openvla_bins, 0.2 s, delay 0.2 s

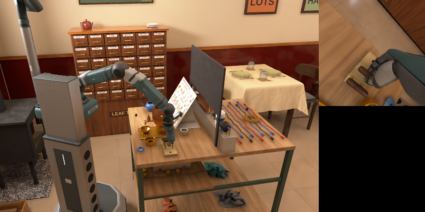R 64 216 1612, -10 47 88, 15 88 -45, 13, tips 15 33 124, 20 61 125, 4 62 125. Base. Camera 974, -1 -90 -43

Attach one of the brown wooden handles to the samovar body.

128 126 127 128 128 128 0 128 128 128 128 128 128 128 128 128 128 128 128
